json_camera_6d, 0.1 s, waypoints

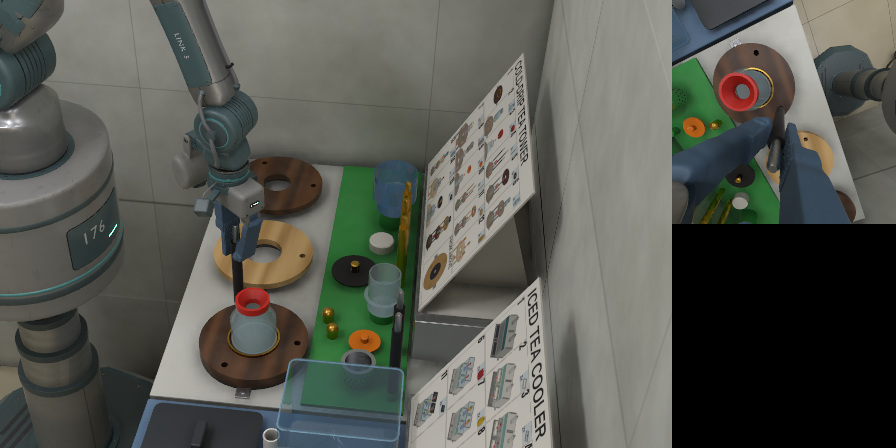R -169 38 1623, -2 77 63, -69 -47 55, 17. Base. Camera 1213, 2 -78 -63
{"arm": {"position": [-0.169, 0.038, 1.623], "rotation": [-0.723, 0.424, -0.546, -0.690, -0.469, 0.551], "gripper": 0.017}, "base": [0.000, 0.000, 0.000]}

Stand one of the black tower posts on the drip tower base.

{"arm": {"position": [-0.169, 0.040, 1.625], "rotation": [-0.723, 0.424, -0.545, -0.690, -0.469, 0.551], "gripper": 0.009}, "base": [0.001, 0.001, 0.000]}
